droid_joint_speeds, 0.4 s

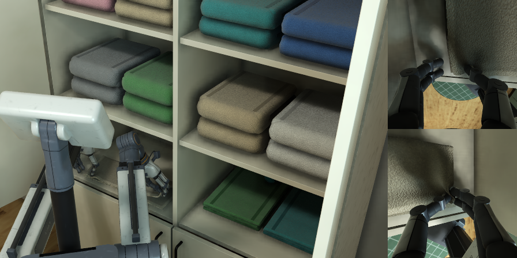R joints 3 110 9 -29 -107 119, 449 -306 915, -2 -46 -89, -66 -66 36, 1, tips 0 -11 145, 12 4 147, -12 9 148. L joints -18 102 254 0 -101 66, 680 -38 881, 1 0 -100, -67 -74 -1, 39, tips 0 31 146, 12 -25 146, -12 -25 147. Torso joints 472. Camera -979 -85 2026, 84 -20 -51, -21 -98 2

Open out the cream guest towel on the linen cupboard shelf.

[0.00, 0.00, 0.000, 0.00, 0.00, 0.00, 1.00, 0.000, 0.000, 0.000, 0.000, 0.000, 0.000, 0.000, 0.000, 0.000, -0.03, 0.00, -0.007, -0.08, 0.03, 0.01, 0.71, 0.000, -0.013, 0.000, 0.000, 0.000, 0.000, 0.000, 0.000, 0.000, 0.000]
